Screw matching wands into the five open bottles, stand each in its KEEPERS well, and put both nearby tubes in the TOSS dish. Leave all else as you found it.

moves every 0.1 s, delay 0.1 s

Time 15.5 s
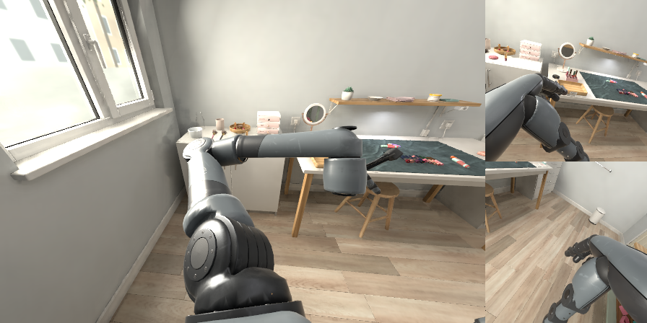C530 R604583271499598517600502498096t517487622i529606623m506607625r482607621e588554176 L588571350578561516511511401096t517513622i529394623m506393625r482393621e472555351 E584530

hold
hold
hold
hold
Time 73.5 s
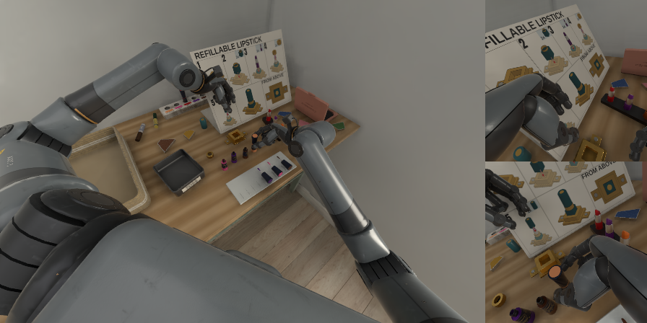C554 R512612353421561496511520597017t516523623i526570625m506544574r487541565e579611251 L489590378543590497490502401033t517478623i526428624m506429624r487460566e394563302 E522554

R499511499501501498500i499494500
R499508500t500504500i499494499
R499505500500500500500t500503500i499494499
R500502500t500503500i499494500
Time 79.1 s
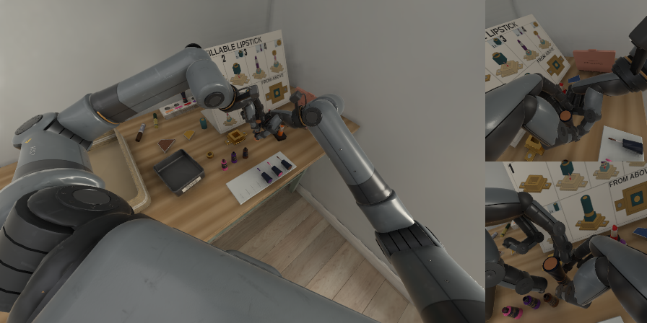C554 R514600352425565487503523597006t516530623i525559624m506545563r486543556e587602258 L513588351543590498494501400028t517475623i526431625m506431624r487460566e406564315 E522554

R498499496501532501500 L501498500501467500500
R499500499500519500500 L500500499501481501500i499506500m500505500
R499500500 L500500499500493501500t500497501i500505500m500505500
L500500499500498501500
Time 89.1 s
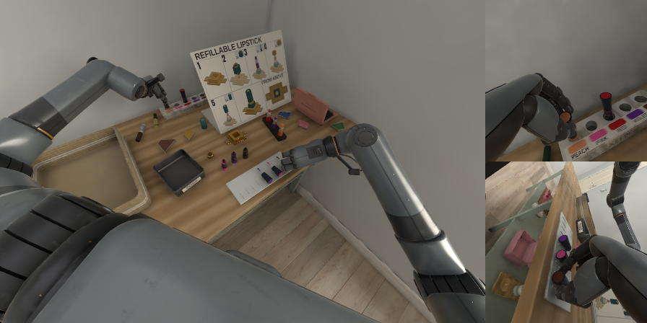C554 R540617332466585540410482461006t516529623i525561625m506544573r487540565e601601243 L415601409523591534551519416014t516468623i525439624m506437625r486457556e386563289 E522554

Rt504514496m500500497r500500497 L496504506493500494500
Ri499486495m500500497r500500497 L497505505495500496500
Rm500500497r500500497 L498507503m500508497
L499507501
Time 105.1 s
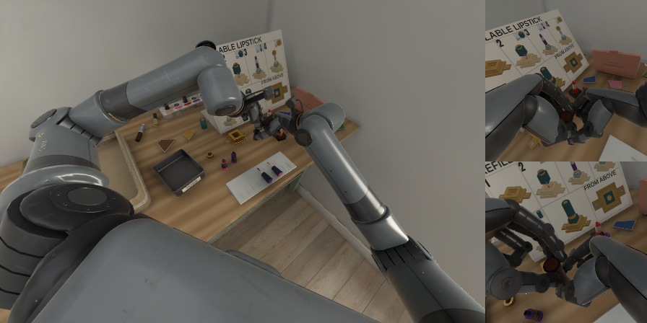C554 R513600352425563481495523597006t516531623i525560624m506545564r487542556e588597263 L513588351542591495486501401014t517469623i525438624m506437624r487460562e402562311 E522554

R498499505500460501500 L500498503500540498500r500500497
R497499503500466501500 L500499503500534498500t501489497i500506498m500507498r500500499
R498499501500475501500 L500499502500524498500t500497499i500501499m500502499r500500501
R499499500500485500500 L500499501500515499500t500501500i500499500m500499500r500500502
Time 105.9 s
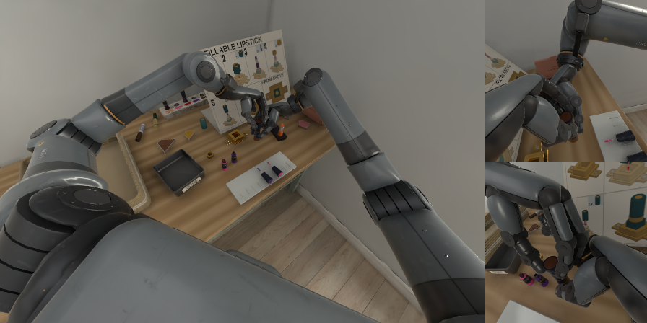C554 R513600352452562439437523574006t516531623i525560624m506545564r487542556e579582280 L513588351532590470429502430019t517471623i525436624m506435624r487460561e403568311 E522554

R501500500500511500500 L499500499500489500500
R502500498500522500500 L499500498500479500500t500502500i500498500e491489494
R503500495500533500500 L500500497500468501500t500501500i500498500m500499500r500500503e492490496
R503500494500540500500e520535459 L501500496500461501500t500501500m500499500r500500504
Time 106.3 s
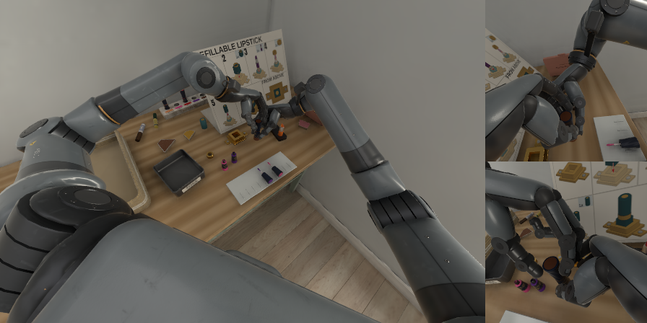C554 R513600353439563452456523587006t516531623i525560624m506545564r487542556e587590270 L513588351538590478447501415026t517474623i525432624m506432624r487460561e400564309 E522554

R503501494500544500500e510535458 L501499497500456500500r500500504
R501501494500546500500e499533462 L500499498500453500500i500499500m500501500r500500503e526504523
R499499494500541501500 L500499499501458500500t500497500i500505500m500505500
R498498496500533501500 L501499499501467501500i499509500
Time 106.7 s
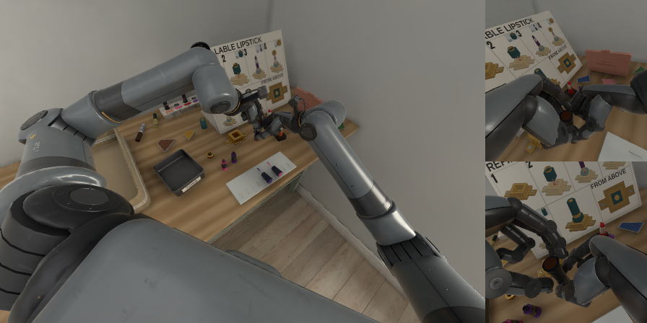C554 R514600352422563499518523596006t516531623i525560624m506545564r487542556e587604255 L513588351543590505510501400027t517475623i526431624m506431624r487460566e409564317 E522554

R499499498500520500500 L501499499501479501500i500503500m500505500
R499501500500508500500 Lt500497500i500504500m500505500
R499501500 Li500502500
Lt500497501m500501500
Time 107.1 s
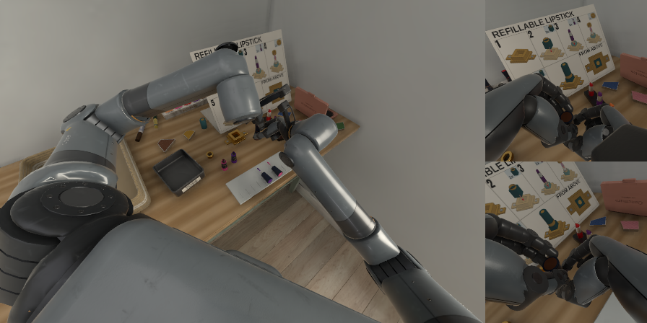C554 R513599352424562519541523588006t516531623i525560624m506545564r487542556e584608253 L513588351540590518535503406018t517472623i525437624m506437625r487460566e415565321 E522554

R500500501500495499500 L500500500499505501500t500497500i500500499m500502499
R500501502500488499500 L500500500499512501500t501489497i500503498m500505497r500500498
R500501503500477500500 L499501501500523500500t501485495i500506498m500508497r500500497
R500501504499466500500 L499501501500534500500t501488496m500507497e467492476
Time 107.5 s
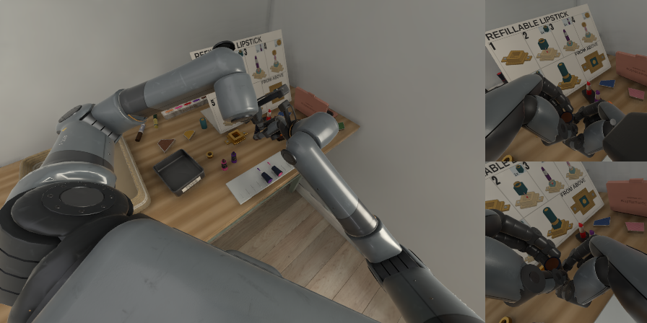C554 R513600352423563509530523593006t516531623i525560624m506545564r487542556e587604255 L513588351541591511522502402015t517470623i525438624m506438624r487460566e409564317 E522554

R500500506500459500500 L499500502499541500500r500500497
R499500506500456500500 L500499502499544499500t501488496m500508496r500500497
R499499506500458501500t504514496i499489496r500501500 L500498503500542498500t501486495i499507498m500509496e490507488
R498498505500462501500 L500498504500538498500t501485495r500500497
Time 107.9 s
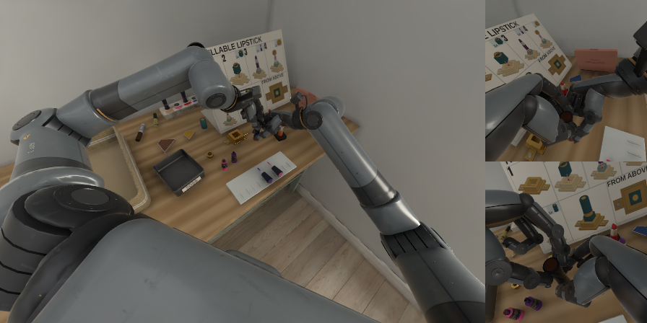C554 R513600352432563463471523593006t516530623i525560624m506545564r486542556e588590270 L513588351539591485462501407014t517469623i525439624m506438624r487460562e400563310 E522554

R497499503500470500500 L500499503500529498500t501484495i499508498m500510497
R498499501500480500500t502514496i499490497 L501499501500519498500t500487496i499507498m500509497r500499497
R500499499500492500500t501507498i500495498 L501499499500511499500t499490498i500505499m500507498
R501499498500504500500t499500500i500501500 Lt499490497r500499498
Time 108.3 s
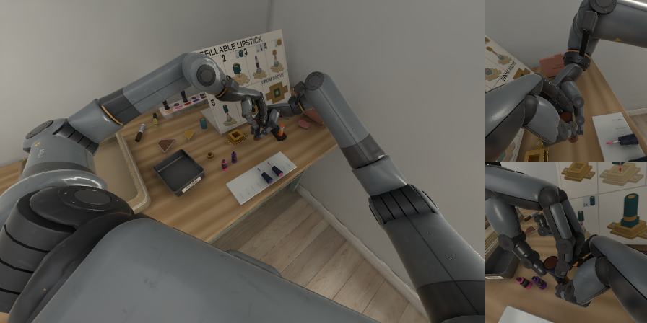C554 R513600352450562440438523575006t518530624i525560624m506545564r486543556e581581279 L513588351533590471430502428013t518469623i525439624m506439624r487459559e403568310 E522554

R501500499500508500500t500499500 Lt499489497r500499498
Rt500498500i500501500 Lr500499499
Rt500498500i500502500 Lr500499499
R499500500t500497500i500503500
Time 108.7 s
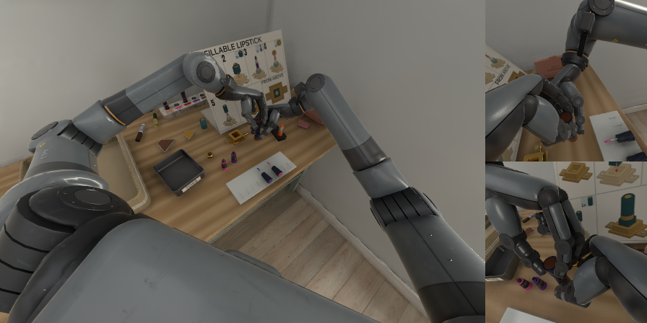C554 R513600353446562443443523579009t517528624i525562624m506545564r486543556e583584278 L513588351532590470429502430014t517469623i525440624m506438625r487458557e403568311 E522554

Rt500495500i500506501m500499504r500498504
Rm500498507r500499505
Ri500504501m500498507r500499505
Rt500499500i500502500m500500506r500499506
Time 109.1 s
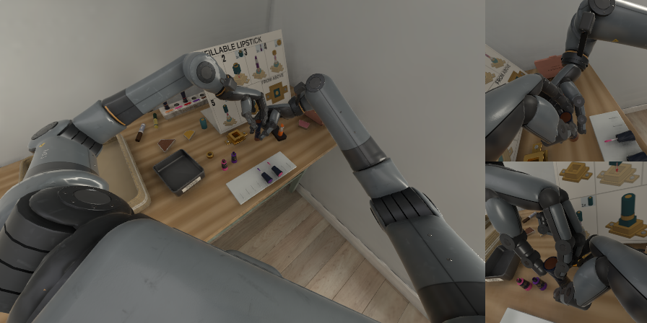C554 R513600352446562443443523579016t517523624i525568625m506543569r487542560e583584277 L513588351532590470429502430014t517469623i525440624m506438625r486457556e403568311 E522554

R501500500m500501504
R503498502m500501503r500499504
R506496505501500500500i500501500m500500502 L499499499
R509495505503498500500 L499498499
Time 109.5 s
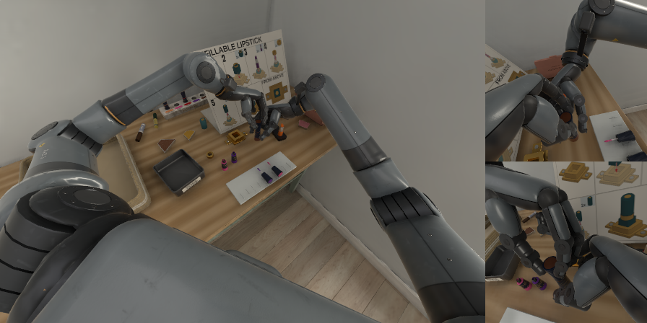C554 R514599353446562444443523579017t517523624i526569625m506544574r487540566e583583278 L513588351532590470429502430014t517469623i525440624m506438625r486457556e403568311 E522554

R512495502506495499500t500501500i500499500r500500501 L498497499
R514496495511492499500t500505499i499495499r500500499 L493497500500499500500
R514497488516489500500t500502500i500498500r500500501 L486498503500498499500
R514499481519486499500t500505499i500496499r500500499 L476498509501496498500
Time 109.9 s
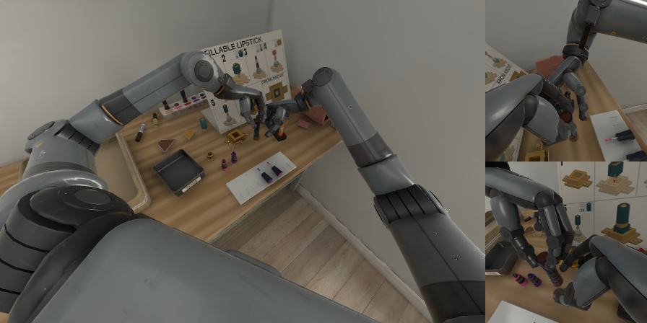C554 R520598353452570447436513576014t517525623i525567625m506544575r487540566e586583276 L511587351533590470430502429014t517469623i525440624m506438625r486457556e401567308 E522554

R513501476522484499500t500499500i500501500r500500501 L466500515501493498500
R512502474523483499500t500499500 L457502520501491497500
R511503474522482499500 L450503523501489497500t501488497m500508497
R508504475522482499500 L447502525501487497500t501486496i500505498m500509496e480499469
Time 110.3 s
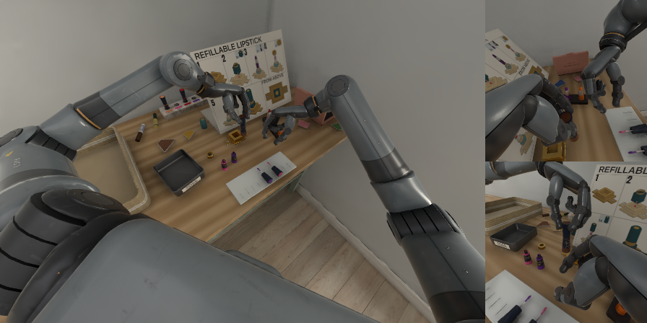C554 R526599343464586464420491559013t517525623i525567624m506544575r487540567e593589267 L495587359540589476438506421014t517469623i525439624m506438625r486457556e391564297 E522554

R504504477522483499500 L447500524501486496500t501485495i500506498m500510496e487514471
R499505479522483499500 L446498523501484496500t501484495e490517472
R495506480522483499500 L445497522501482497500i500507498
R494507480523483499500 L446496522501481497500t501484495
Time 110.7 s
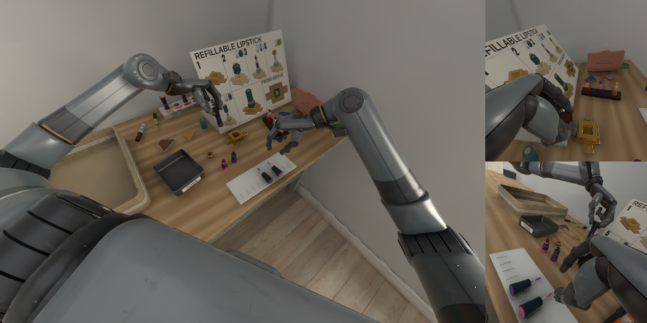C554 R527601334472595487408476530014t517525623i525567624m506544575r487540567e597594258 L472587370549586488458511410013t517469623i525440624m506438625r486457556e385569284 E522554

R494507481522483499500 L449495523502481496500
R493507481522483499500 L458496529502483496500
R493508481522483499500 L468498536501484497500
R494508482522483499500 L480501545501486498500
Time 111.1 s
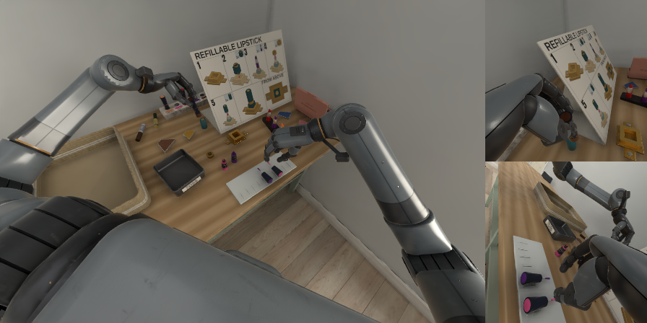C554 R524604327473595514404473497014t517525623i525567624m506544575r487540567e599599251 L452585382555583504485515402013t517469623i525440624m506438625r486457556e384569280 E522554

R495508482522484499500 L489503552501488498500
R496508483521485499500 L495504556501489497500
R496507485518486500500 L498504558501489497500
R497504491510492500500 L500504559502490498500
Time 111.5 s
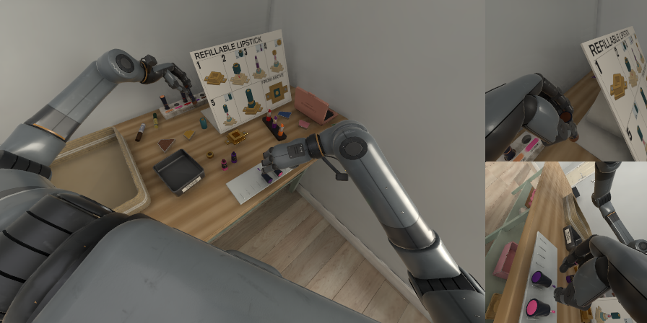C554 R522607319468587538408481466014t517525623i525567624m506544575r487540567e600602242 L447586405557581514503515401013t517469623i525440624m506438625r486457556e391569296 E522554

L500506557502490498500
L501509551501491498500
L502512543501492499500
L502516530501494500500
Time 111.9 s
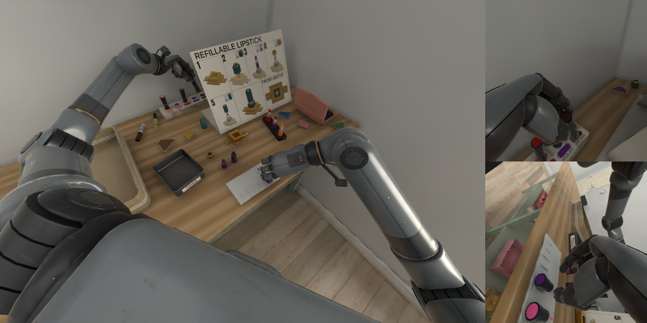C554 R521608318466585541409483461014t517525623i525567624m506544575r487540567e600602241 L446589429557579522516516403013t517469623i525440624m506438625r486457556e405571311 E522554

L502517518501496500500
L502511509
Lt501487496i500505498m500509496
Lt500490498i500503499m500508497
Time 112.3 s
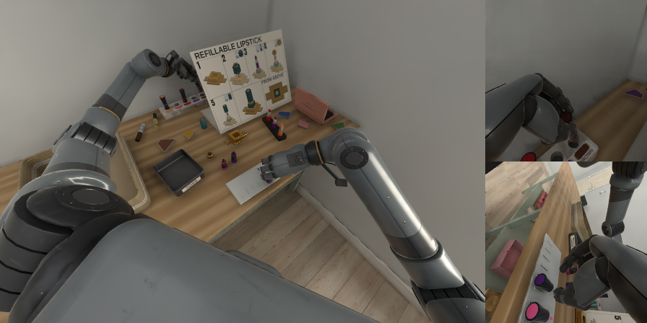C554 R521608318466585541409483461014t517525623i525567624m506544575r487540567e600602241 L446595436556579525520517404013t517469623i525440624m506438625r486457556e409573314 E522554

hold
Lt500489497i500504499
hold
R500501500 L500501500t500490497m500507497
